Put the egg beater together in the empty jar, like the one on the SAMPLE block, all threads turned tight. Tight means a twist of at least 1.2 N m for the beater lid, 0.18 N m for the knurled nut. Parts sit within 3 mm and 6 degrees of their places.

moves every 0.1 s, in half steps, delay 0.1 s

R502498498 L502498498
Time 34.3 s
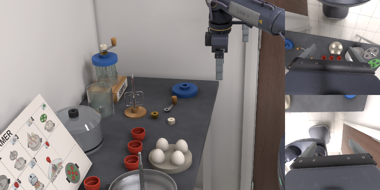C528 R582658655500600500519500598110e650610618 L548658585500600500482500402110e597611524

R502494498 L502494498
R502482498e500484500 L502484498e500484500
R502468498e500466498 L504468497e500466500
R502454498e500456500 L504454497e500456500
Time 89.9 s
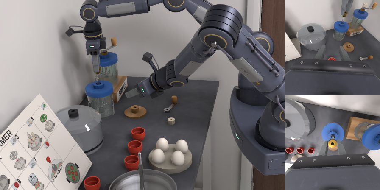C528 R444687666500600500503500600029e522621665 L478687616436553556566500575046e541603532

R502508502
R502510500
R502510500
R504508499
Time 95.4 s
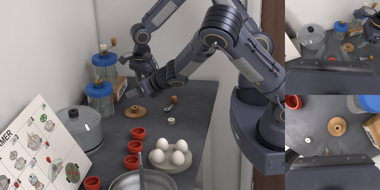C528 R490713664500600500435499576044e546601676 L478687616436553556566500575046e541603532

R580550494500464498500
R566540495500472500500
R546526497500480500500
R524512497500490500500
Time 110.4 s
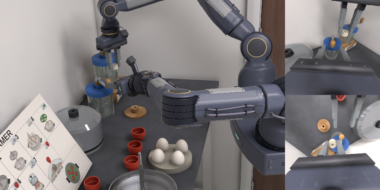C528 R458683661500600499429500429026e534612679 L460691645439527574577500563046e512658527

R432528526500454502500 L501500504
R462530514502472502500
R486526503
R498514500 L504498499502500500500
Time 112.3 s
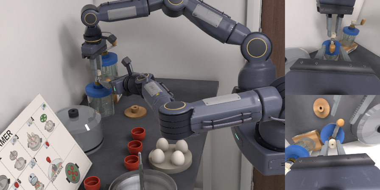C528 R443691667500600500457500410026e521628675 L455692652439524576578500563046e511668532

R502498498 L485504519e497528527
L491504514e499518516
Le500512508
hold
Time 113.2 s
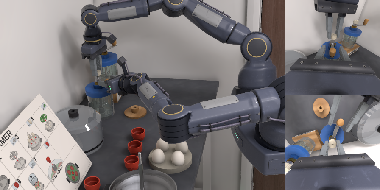C528 R443691667500600500457500410026e521628675 L451694656439525576578500563046e510674537

hold
hold
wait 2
R504500499
R504504499498500500500
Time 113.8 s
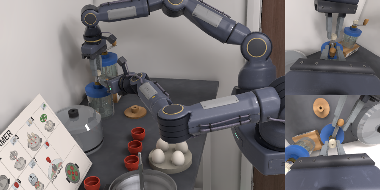C528 R443692666500600500457500410026e521628675 L451694656439525576578500563024e510674537

R502506500
R502508500
R504508497
R504508497
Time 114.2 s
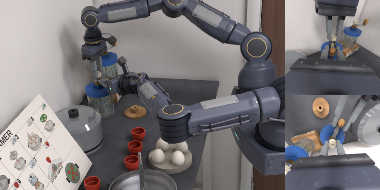C528 R443693667500600499457499410026e521628676 L451694656439525576578500563024e510674537

R502508500
R502508500
R504506497
hold
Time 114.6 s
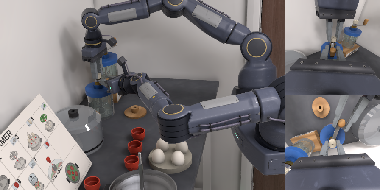C528 R443695667500600499457499410026e521629676 L451694656439524576578500563024e510674537

R502498500
R502498498
hold
hold
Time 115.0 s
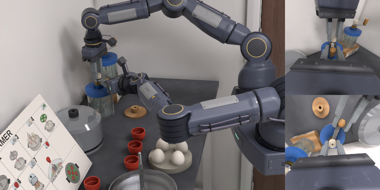C528 R443695667500600499457499410026e521629676 L451694656439525576578500563024e510674537

hold
hold
R504498497500544500500
R504498497500590500500
R502498498500608500500
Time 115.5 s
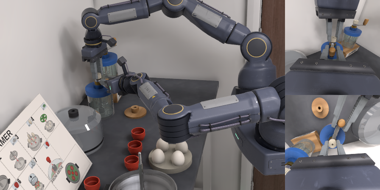C528 R443695667500600500447500415026e521628676 L451694656439525576578500563024e510674537

R502498500500608500500
R504498499500610500500
R504498497500608500500
R504500497500606500500
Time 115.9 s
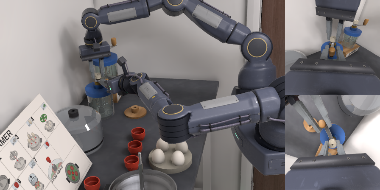C528 R443695667500600500402500480026e522626673 L451694656439525576578500563024e510674537

R502500498500610498500
R502500498500608498500
R504500499500610498500
R504500499500608500500
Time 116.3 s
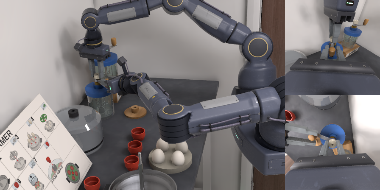C528 R443695667500600500417500556026e521625670 L451694656439525576578500563024e510674537

R504500497500610500500
R504500497500612498500
R504500497498610498500
R504500497498610498500
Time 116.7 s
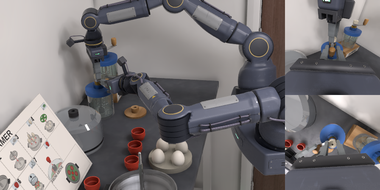C528 R443695667500600500482500598026e521624667 L451694656439525576578500563024e510674537

R504500497498608498500
R504500497500608498500
R504500497498608500500
R504500497498608500500
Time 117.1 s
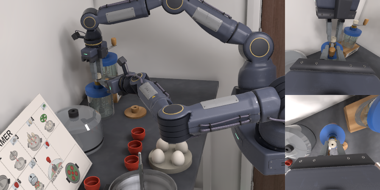C528 R443695667500600500559500581026e521623664 L451694656439525576578500563024e510674537

R504500497498610500500
R504500497500608498500
R502500498500608498500e496508493
R502500498500608500500
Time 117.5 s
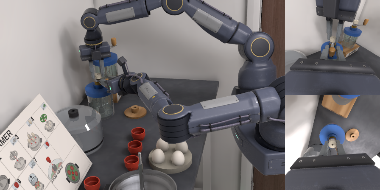C528 R443695667500600500599500514026e521622661 L451694656439525576578500563024e510674537

R504500499498608500500
R504500499500610500500
R504500497500606500500
R504500497500610498500
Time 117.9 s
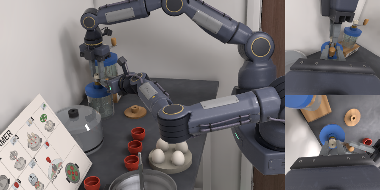C528 R443695667500600500579500439026e521622659 L451694656439525576578500563024e510674537

R504500499500602500510
R504500497500566500500
hold
hold
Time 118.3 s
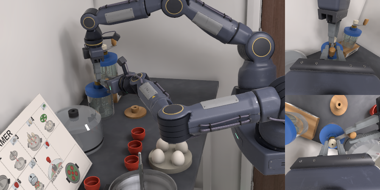C528 R443695666500600500523500403034e521622656 L451694656439524576578500563024e510674537

R502496502500500500500
hold
R502498500
hold
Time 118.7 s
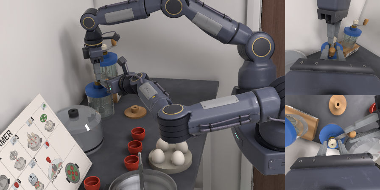C528 R443695667500600500522500402036e520622656 L451694656439525576578500563024e510674537

hold
R504498499500454500500
R504498499500408500500
R502498500500388500500
R502498498500386500500
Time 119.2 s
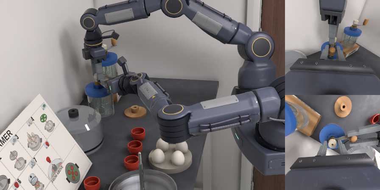C528 R443695667500600500552500414036e520622657 L451694656439525576578500563024e510674537

R504498497500386502500
R504498499500388502500
R502498500500388500500
R502498500500388500500
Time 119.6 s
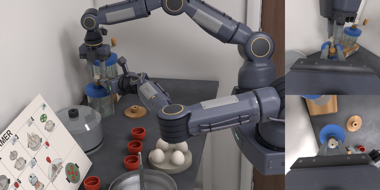C528 R443695667499600500598501481036e521622661 L451694656439525576578500563024e510674537

R502498500500386500500
R504498497500386500500
R504498497500386500500
R504498499500388500500
